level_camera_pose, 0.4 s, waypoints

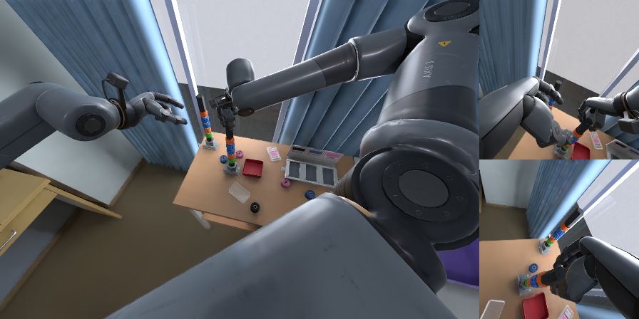R -43 436 451, 11 98 -18, -50 21 84, 23, tips 14 27 123, 25 66 124, 6 68 124, -14 42 56. L -175 312 370, 74 63 25, 39 -10 -91, 33, tips 17 -12 124, 27 -80 125, 6 -44 75, -13 -40 67. Base. Head -27 56. Camera 766, 0 83 56, 100 0 0
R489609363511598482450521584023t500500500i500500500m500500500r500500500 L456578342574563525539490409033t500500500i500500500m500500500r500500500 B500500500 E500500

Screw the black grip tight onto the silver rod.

R489609363509598481459521589008t507523493i499488496m500489495 L456578343573563525540489409034t501500500r500500499 E501500
